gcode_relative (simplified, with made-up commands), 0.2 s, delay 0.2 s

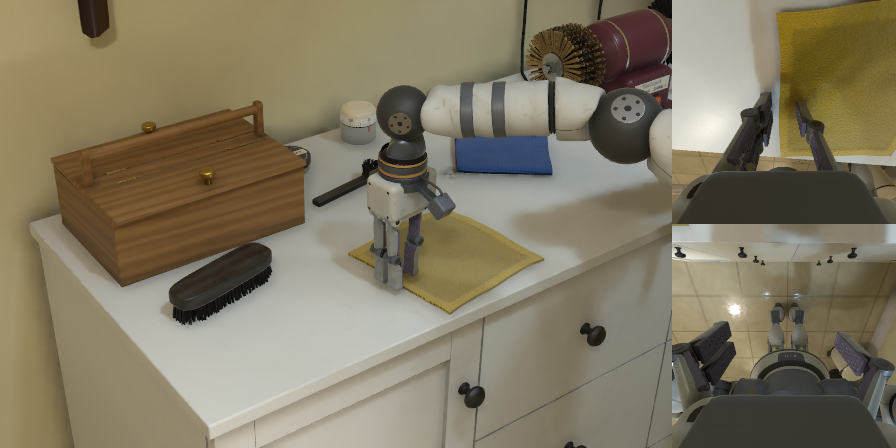R 280 26 271, 0 0 -100, 0 -100 0, 120. L 527 467 25, 0 0 -100, 12 -99 0, 30. Camera -424 1227 814, 71 -49 -51, -57 -82 -1

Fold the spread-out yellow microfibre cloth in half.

T2 G91 G1 X0.0 Y-0.3 Z1.8
